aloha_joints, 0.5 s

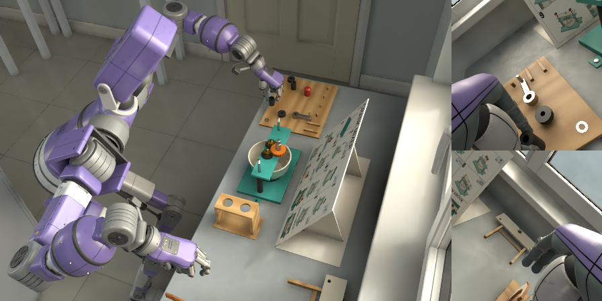R joints 151 99 -82 114 94 -86 11, 405 -432 253, 0 0 -100, 100 9 0, 69, tips 15 5 124, 24 89 126, 6 89 126, -10 40 66. L joints 108 89 -81 115 73 -48 21, 491 367 58, 0 0 -100, -98 19 0, 5, tips 15 -31 124, 16 -60 125, 7 -44 67, -10 -41 59. Torso joints 308. Base. Camera 696 -944 1287, -20 63 -75, 98 20 -8
[1.880, 1.547, -1.417, 2.013, 1.281, -0.838, 0.375, 0.06, 0.015, -0.031, 0.124, 0.016, -0.060, 0.125, 0.007, -0.044, 0.067, -0.010, -0.041, 0.059, 2.635, 1.729, -1.439, 1.994, 1.635, -1.507, 0.191, 0.72, 0.015, 0.005, 0.124, 0.024, 0.089, 0.126, 0.006, 0.089, 0.126, -0.010, 0.040, 0.066, 0.308, 0.000, 0.000, 0.000]

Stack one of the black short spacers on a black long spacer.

[2.022, 1.464, -1.217, 2.079, 1.382, -1.174, 0.458, 0.00, 0.016, -0.046, 0.120, 0.018, -0.046, 0.121, 0.007, -0.044, 0.064, -0.010, -0.041, 0.057, 2.634, 1.729, -1.439, 1.993, 1.635, -1.506, 0.191, 0.72, 0.015, 0.004, 0.124, 0.024, 0.089, 0.126, 0.006, 0.089, 0.126, -0.010, 0.040, 0.066, 0.308, 0.000, 0.000, 0.000]
